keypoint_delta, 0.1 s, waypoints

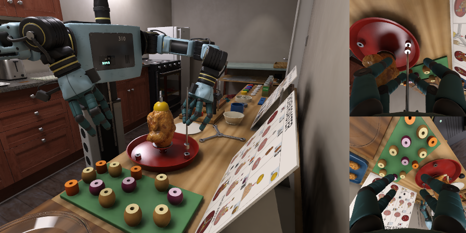R -187 184 473, 37 93 7, -20 1 98, 52, tips 18 -34 131, 19 34 131, -19 34 131, -19 -34 131. L 52 255 647, -35 91 -21, 52 0 -86, 61, tips 18 39 131, 19 -38 131, -19 -9 130, -19 9 130. Base. Camera 1197, -1 34 94, 100 2 0

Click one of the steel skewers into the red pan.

R501500501500500495498500504t500499500i500500500m500500500r500500500 L500502498498500504502500496t500500500i500500500m500505498r500495498 B500500500
